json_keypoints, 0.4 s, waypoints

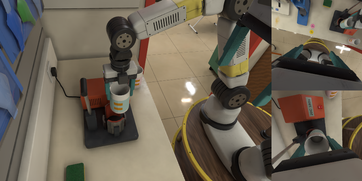R 567 -212 226, -1 -1 -100, -100 -6 1, 80. L 355 31 510, 0 0 -100, 0 -100 0, 110. Camera 654 228 739, -22 -64 -73, -97 24 9
{"right": {"points": [567.4, -211.0, 345.9, 616.3, -208.6, 225.6, 516.8, -214.8, 226.3]}, "left": {"points": [355.1, 30.8, 630.5, 355.0, -34.1, 510.4, 355.0, 95.9, 510.5]}}

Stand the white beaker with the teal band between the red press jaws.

{"right": {"points": [590.0, -201.2, 345.0, 637.9, -201.5, 225.2, 542.9, -201.5, 224.8]}, "left": {"points": [354.7, 30.9, 630.6, 354.6, -34.0, 510.6, 354.6, 96.0, 510.6]}}
